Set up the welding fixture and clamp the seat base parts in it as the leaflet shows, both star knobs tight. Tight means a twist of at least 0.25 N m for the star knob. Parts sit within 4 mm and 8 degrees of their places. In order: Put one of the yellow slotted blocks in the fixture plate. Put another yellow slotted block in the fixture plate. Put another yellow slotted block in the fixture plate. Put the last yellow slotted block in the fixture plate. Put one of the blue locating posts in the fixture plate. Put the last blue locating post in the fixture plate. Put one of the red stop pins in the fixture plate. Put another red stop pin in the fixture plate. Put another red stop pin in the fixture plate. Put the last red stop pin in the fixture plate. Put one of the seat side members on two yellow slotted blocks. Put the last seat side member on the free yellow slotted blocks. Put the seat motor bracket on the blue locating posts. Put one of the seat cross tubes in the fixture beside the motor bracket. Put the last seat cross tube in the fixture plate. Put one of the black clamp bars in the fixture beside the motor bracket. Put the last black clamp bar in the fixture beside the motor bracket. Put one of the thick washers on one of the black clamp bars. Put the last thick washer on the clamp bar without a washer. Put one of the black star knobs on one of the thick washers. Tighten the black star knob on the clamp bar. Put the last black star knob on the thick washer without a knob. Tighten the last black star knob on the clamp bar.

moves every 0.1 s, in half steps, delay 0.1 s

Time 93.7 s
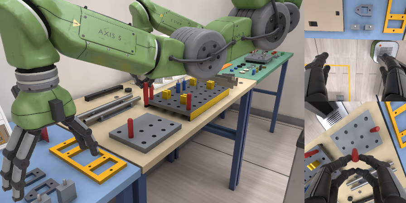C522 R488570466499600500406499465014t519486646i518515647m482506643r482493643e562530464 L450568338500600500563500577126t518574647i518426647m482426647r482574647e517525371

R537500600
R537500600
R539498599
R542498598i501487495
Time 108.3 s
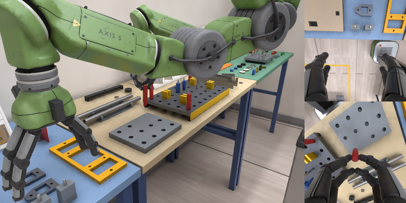C522 R487577480499600500406499465014t519485647i518515647m482505643r482492644e561532468 L450568338500600500563500577126t518574647i518426647m482426647r482574647e517525371

R539488599i500490496m500499500r500501500
R545490595t500509497i500487495m500496499r500503499
R551490593t500510496i500486494m500495498r500505498
R557488587
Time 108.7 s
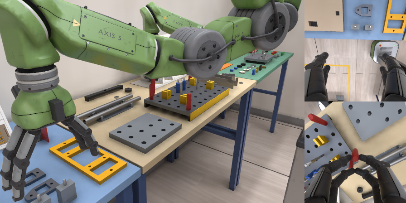C522 R496575502499600500406499465014t519486647i518516647m482505643r482492644e566532476 L450568338500600500563500577126t518574647i518426647m482426647r482574647e517525371

R562488582t500509497i500487496m500497499r500503499
R569488577t500508497i500488496m500498499
R575488573r500502500
R581488565t500507497i500489496m500499500r500501500e540488514
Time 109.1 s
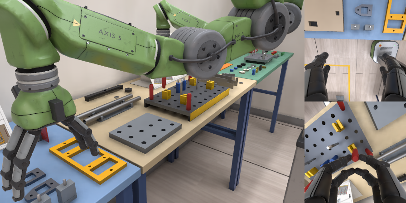C522 R509573520499600500406499465014t519486647i518516647m482505643r482492644e573531481 L450568338500600500563500577126t518574647i518426647m482426647r482574647e517525371

R586488558i500490496m500499500
R591488552t500506498i500491497m500501500r500499500
R593488546i500492497m500501500
R597490539t500505498
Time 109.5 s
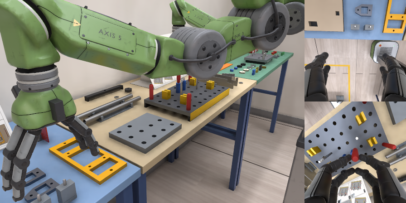C522 R528570533499600500406499465014t519485647i518516647m482506644r482491644e582530483 L450568338500600500563500577126t518574647i518426647m482426647r482574647e517525371

R599490533
R600490532
R600490532t500506498i500491497m500499500
R602488532t500507497i500490496r500501499
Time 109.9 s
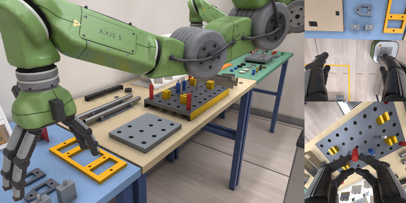C522 R549568540499600500406499465015t519485647i518516647m482507644r482491644e592529481 L450568338500600500563500577126t518574647i518426647m482426647r482574647e517525371

R600490532m500498499
R600494532
R598498531t500508497i500489496m500498499r500502500
R594518529t500509497i500487495m500496499r500504499
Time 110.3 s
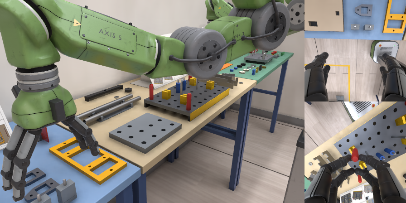C522 R571567548499600500406499465014t519485647i518515647m482506643r482491643e599527480 L450568338500600500563500577126t518574647i518426647m482426647r482574647e517525371

R583540526t500510496m500496498r500505498e516514503
R557556519e512520499
R533562510t500508497i500488495m500498499r500502499
R515552505i500489496
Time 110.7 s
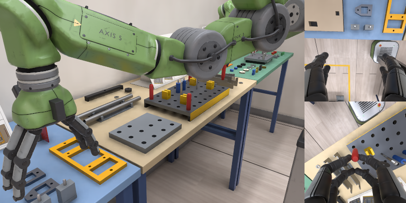C522 R586576553499600500406499465014t519486647i518515647m482505643r482492643e603530480 L450568338500600500564500577126t518574647i518426647m482426647r482574647e516525371

R506538501m500499500r500501500
R501522498
R501512498t500507497
Ri500490496
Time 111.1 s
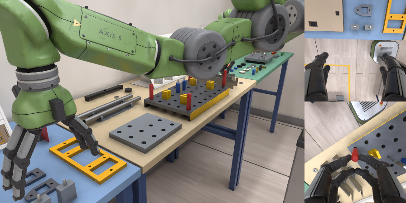C522 R587584553500600500406500465014t519485647i518515647m482506644r482492644e604534479 L450568338500600500564500577126t518574647i518426647m482426647r482574647e516525371

Rm500499500r500501500
hold
hold
hold
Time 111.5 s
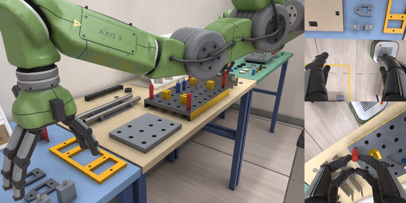C522 R587584553500600500406500465014t519485647i518516647m482506644r482491644e604535479 L450568338500600500563500577126t518574647i518426647m482426647r482574647e516525371

hold
R502498496
hold
Ri500491497
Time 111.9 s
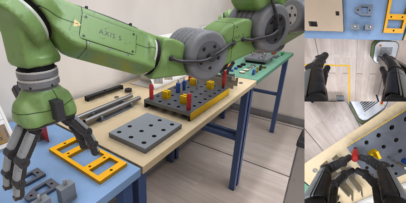C522 R587584553500600500406500465014t519485647i518516647m482506644r482491644e604535479 L450568338500600500563500577126t518574647i518426647m482426647r482574647e516525371

Rt500506498
hold
R502500501m500500499r500500499
R502506501498500499500
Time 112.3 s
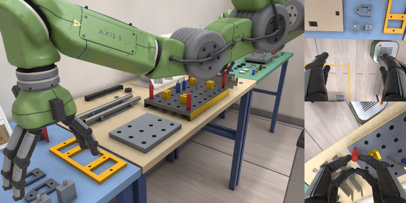C522 R587584553500600500406500465015t519485647i518516647m482506644r482491644e604535479 L450568338500600500563500577126t518574647i518426647m482426647r482574647e516525371

R500510500496500500500r500499500
R501514498t500507497i500490496m500499500r500501500
R503518499t500509497i500488495m500497499r500504499
R503518499i500487495m500496499
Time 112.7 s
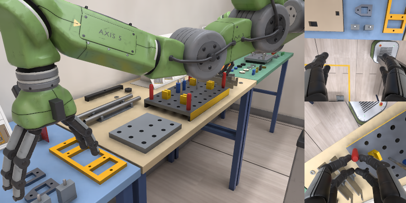C522 R586587553500600498406499465014t519485647i518516647m482506644r482491644e604535480 L450568338500600500563500577126t518574647i518426647m482426647r482574647e516525371

R503514499
Ri500488495m500497499r500502499
R503502499t500507497i500489496m500499499r500501499
Rt500506498i500491497m500501500r500499500
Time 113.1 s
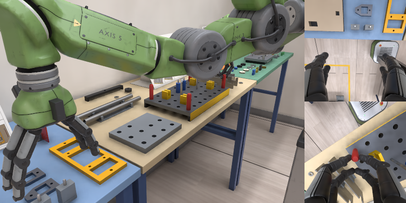C522 R586590553500600498406499465014t519486647i518515647m482505644r482492644e604537480 L450568338500600500563500577126t518574647i518426647m482426647r482574647e517525371

Ri500492497
R503504499t500504498i500494498
R503502499t500501499i500498499
Rt500499500i500501500
Rt500499500m500501500r500499500
Rt500498500i500502500m500502500r500498500
Rt500498500i500502500m500503500r500497500
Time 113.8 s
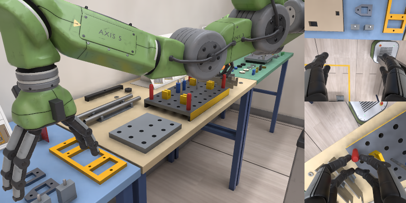C522 R587590553500600498406499465017t519484647i518517647m482506644r482491644e604537480 L450568338500600500563500577126t518574647i518426647m482426647r482574647e516525371

Rt500495500i500505500m500508501r500493501
Rt500495500m500511502r500492502
Ri500503500m500511502r500492502
Rm500508502r500494502
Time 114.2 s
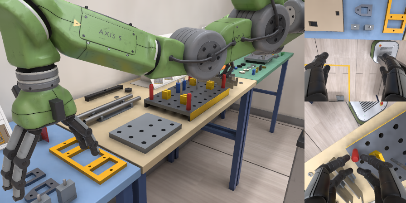C522 R587590553500600498406499465026t519480647i518521647m482513645r482485645e604537480 L450568338500600500563500577126t518574647i518426647m482426647r482574647e516525371

Rr500496501
Rm500503501
R503496499
R503482499r500499500
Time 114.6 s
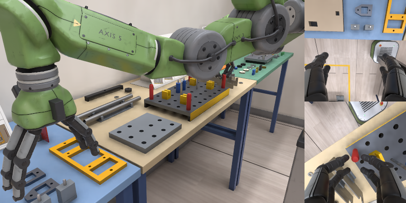C522 R587590553500600498406499465028t519478647i518522647m482521646r482479646e604537480 L450568338500600500563500577126t518574647i518426647m482426647r482574647e516525371

R500466500
R493462510500494500500
R486470522500488500500
R476490540500478500500
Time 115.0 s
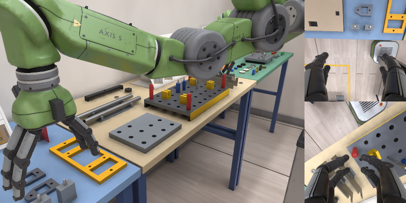C522 R586584554500600499407499463028t519478647i518522647m482522647r482478646e603534481 L450568338500600500563500577126t518574647i518426647m482426647r482574647e517525371

R472512558502470501500
R477520566502468501500
R488522567502468501500
R499522565502468501500
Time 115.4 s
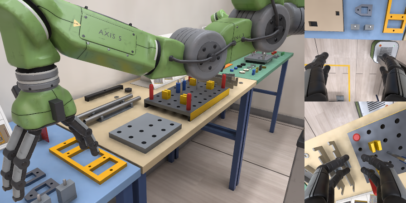C522 R580585565501600498416500445028t519478647i518522647m482522647r482478646e600532492 L450568338500600500563500577126t518574647i518426647m482426647r482574647e516525371

R511522564504468502500
R520520559504470502500
R521522551504476502500
R517524532504486502500
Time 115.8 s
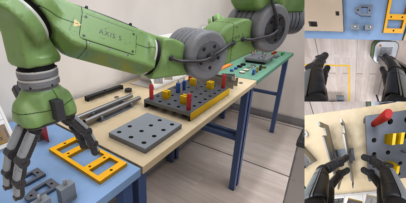C522 R581590579501600499431499427028t519478647i518522647m482522647r482478646e598530505 L450568338500600500563500577126t518574647i518426647m482426647r482574647e517525371

R510526513502494501500
R504520502502498501500
R501510498
R502504496
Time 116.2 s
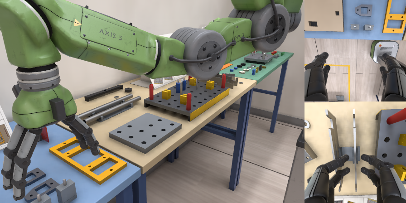C522 R583595584500600499437499423028t519478647i518522647m482522647r482478646e598530509 L450568338500600500563500577126t518574647i518426647m482426647r482574647e517525371

hold
R503500499
hold
Rt500503500i500497500m500497500r500502500
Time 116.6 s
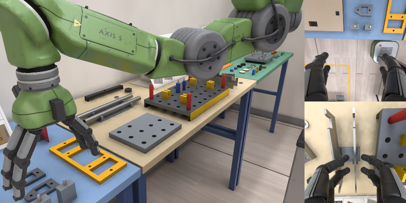C522 R583596584500600500437500423028t519478647i518522647m482522647r482478646e598530508 L450568338500600500563500577126t518574647i518426647m482426647r482574647e517525371

R500508500t500503499i500495499m500496499r500504499
R500518500t500507498i500490497m500490497r500509498
R500522500t500501500i500498500m500499500r500501500
R501522498t500504499i500496499m500496499r500504499
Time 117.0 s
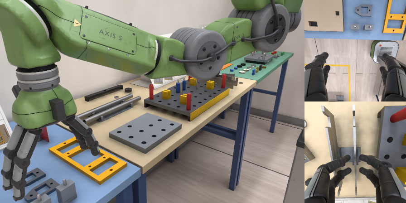C522 R583599584500600500437500423017t519483646i518516645m482516645r482484645e598531508 L450568338500600500563500577126t518574647i518426647m482426647r482574647e517525371

R503522499t500498501i500504501m500504501r500497501
R503518499i500503501m500503501
R501510498
hold
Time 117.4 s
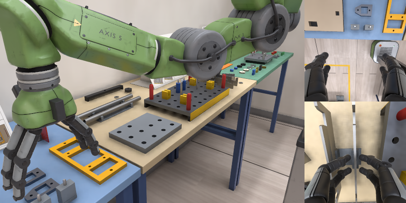C522 R583603584500600500437500423019t519482646i518517646m482517646r482482646e598532509 L450568338500600500563500577126t518574647i518426647m482426647r482574647e517525371

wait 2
Rt500502500i500497500m500498500r500502500
Rt500505500i500495500m500495500r500504500
Ri500495500
Rt500505500i500495500m500495500r500504500
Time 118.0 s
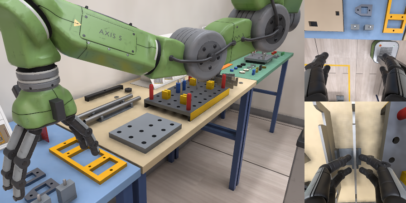C522 R583604584500600500437500423015t519485646i518516647m482516647r482484646e598532509 L450568338500600500563500577126t518574647i518426647m482426647r482574647e517525371

Rt500505500i500495500m500495500r500504500
Rt500505500i500495500m500495500r500504500
Rt500505500i500495500m500495500r500504500
Rt500505500i500495500m500495500r500504500
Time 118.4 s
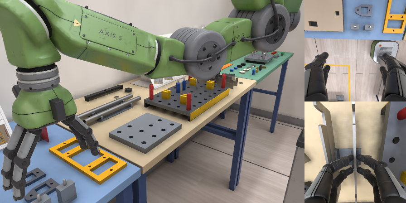C522 R583604584500600500437500423004t519490647i518510647m482511647r482488646e598532509 L450568338500600500563500577126t518574647i518426647m482426647r482574647e517525371

Rt500499500i500499500m500495500r500504501
Rt500499499m500500499r500504500
Rt500503499i500497499m500497499r500501500
Rt500513495i500483492m500484492r500514493
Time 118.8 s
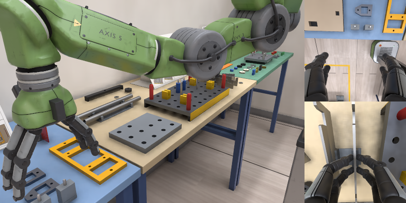C522 R583603584500600500437500423004t519490647i518510647m482509647r482491647e598532509 L450568338500600500563500577126t518574647i518426647m482426647r482574647e517525371

Rt500522489i500470482m500470483r500527483
R503498499t500528483i500462473m500463474r500536475
R503486499i500463474m500464475r500535476
R503472499t500526484i500463475r500534477
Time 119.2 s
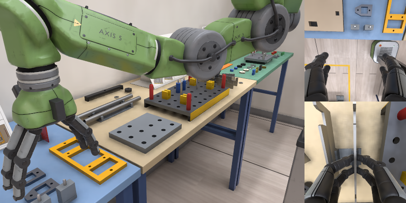C522 R583604584500600500437500423000t519493646i518508646m482507646r482492646e598532509 L450568338500600500563500577126t518574647i518426647m482426647r482574647e517525371

R500462500
R501462498
R501454498
R499436497
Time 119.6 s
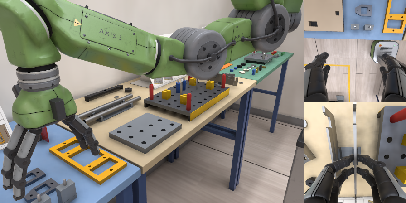C522 R583597584500600500437500423000t519493646i518507646m482507646r482492646e598531508 L450568338500600500563500577126t518574647i518426647m482426647r482574647e517525371

R494416495e496466500
R486402487e493460497
R475400478e488460492
R463408466e484464486
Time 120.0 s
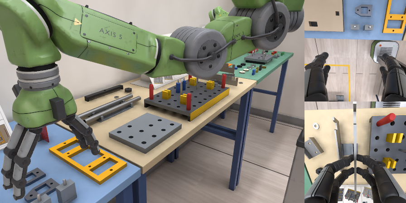C522 R581579582500600501436500423000t519493646i518507646m482507646r482492646e598525507 L450568338500600500563500577126t518574647i518426647m482426647r482574647e517525371

R444424453
R432446441
R426468434
R422484430
